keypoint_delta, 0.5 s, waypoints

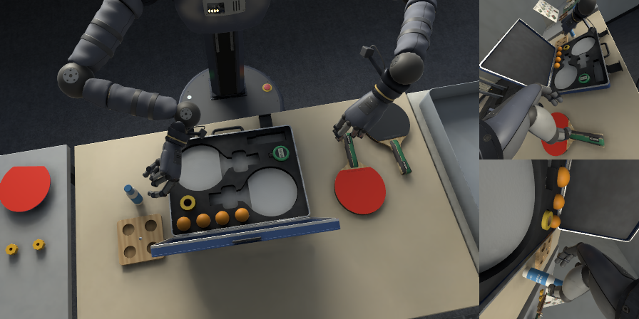R -272 1046 368, -81 47 -34, 39 0 -92, 44, tips 15 17 124, 24 77 126, 7 76 125, -10 40 66, -21 39 59. L 279 964 497, 0 100 0, 80 0 61, 55, tips 15 -12 124, 24 -82 126, 6 -82 126, -10 -40 66, -22 -39 60. Base. Camera 1138, -2 92 39, 100 2 0

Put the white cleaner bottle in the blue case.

R452530481499499504502499496t500500500i500500500m500501500r500500500l500500500 L500500500t500500500i500501500m500500500r500500500l500500500 B500500500
